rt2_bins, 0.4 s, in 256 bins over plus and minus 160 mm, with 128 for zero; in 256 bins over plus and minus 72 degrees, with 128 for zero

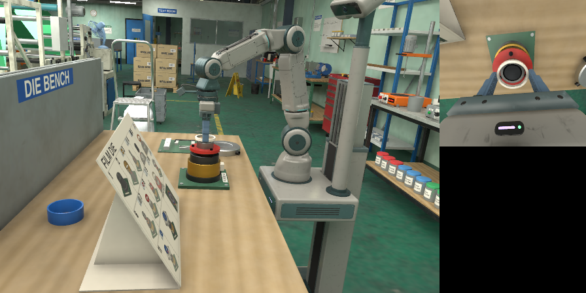R 430 166 162, 0 0 -100, -2 -100 0, 68. Base. Camera 499 1352 471, -10 -96 -28, -99 8 6

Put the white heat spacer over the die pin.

0 128 128 117 129 128 128 121 128 128 128
